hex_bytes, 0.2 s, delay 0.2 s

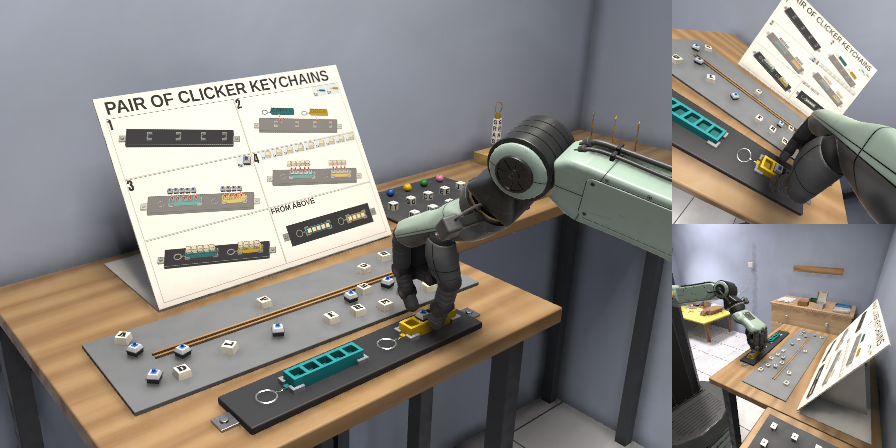R 108 444 816, -1 100 5, -56 -5 82, 12, tips 20 33 149, 20 78 150, 8 51 83, -13 49 76. Base. Camera 486, 0 38 93, 100 0 0

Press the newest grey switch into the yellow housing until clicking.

7F780E79D800800800EAE80080080080080080080080180E800800800800800800
